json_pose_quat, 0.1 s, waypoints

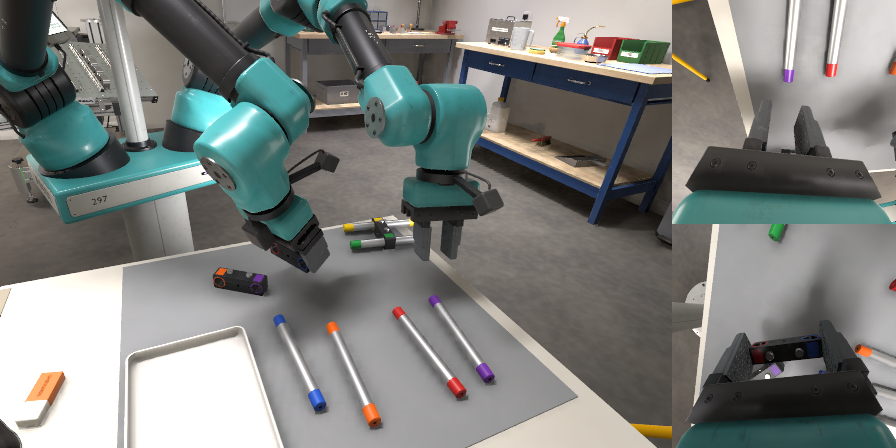R 684 -34 69, -5 45 -89, 99 10 0, 80. L 831 111 78, 17 -12 -98, -57 -82 0, 31. Camera 1088 -352 398, -62 61 -49, 69 72 4
{"right": {"position": [0.684, -0.034, 0.069], "rotation": [0.174, -0.651, -0.722, -0.156], "gripper": 0.080}, "left": {"position": [0.831, 0.111, 0.078], "rotation": [0.030, 0.950, -0.295, 0.101], "gripper": 0.031}}

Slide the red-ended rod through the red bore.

{"right": {"position": [0.688, -0.106, 0.075], "rotation": [0.190, -0.568, -0.789, -0.136], "gripper": 0.070}, "left": {"position": [0.831, 0.045, 0.055], "rotation": [0.021, 0.972, -0.211, 0.103]}}
